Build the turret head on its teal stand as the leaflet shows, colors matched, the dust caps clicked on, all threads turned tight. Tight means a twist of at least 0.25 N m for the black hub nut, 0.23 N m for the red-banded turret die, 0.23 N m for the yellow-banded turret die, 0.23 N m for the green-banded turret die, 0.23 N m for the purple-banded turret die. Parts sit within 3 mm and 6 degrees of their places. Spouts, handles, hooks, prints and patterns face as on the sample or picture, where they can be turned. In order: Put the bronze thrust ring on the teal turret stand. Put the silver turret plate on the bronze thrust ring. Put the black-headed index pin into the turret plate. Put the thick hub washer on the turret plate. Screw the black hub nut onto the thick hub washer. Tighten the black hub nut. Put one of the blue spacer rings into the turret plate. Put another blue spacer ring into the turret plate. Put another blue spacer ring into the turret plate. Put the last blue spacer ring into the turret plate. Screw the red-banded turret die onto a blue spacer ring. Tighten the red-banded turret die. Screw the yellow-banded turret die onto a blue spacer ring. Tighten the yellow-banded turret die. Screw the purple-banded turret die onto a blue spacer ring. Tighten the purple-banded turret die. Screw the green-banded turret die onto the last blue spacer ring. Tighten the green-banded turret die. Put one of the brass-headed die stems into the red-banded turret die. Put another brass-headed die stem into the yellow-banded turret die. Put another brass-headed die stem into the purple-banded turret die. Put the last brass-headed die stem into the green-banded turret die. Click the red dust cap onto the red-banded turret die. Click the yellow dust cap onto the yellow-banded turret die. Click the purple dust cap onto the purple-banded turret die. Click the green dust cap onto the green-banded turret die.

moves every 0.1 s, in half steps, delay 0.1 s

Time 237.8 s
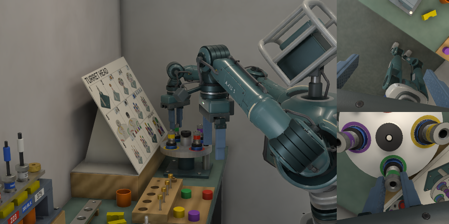C513 R508627753501600500420501440025e581583756 L528590560500600500483500599110e564570503

R499500503501620502500
R499500503500620500500
R499500503500620500500
R501500502500620500500
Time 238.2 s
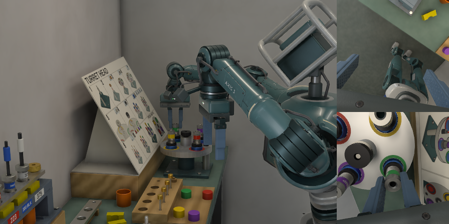C513 R508627753501600499402501521025e581582755 L528590560500600500483500599110e564570503

R501498502501612502500
R501498502501572502500
hold
R501498502500504500500
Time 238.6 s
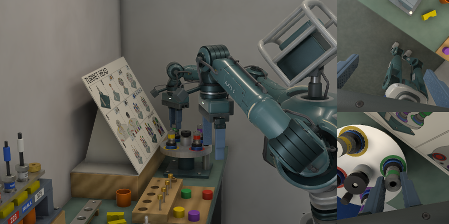C513 R508627753501600499442502581025e582582755 L528590560500600500483500599110e564570503

hold
hold
R501498502500454500520e502494499
R501498502500408500500
R501500502500384500500
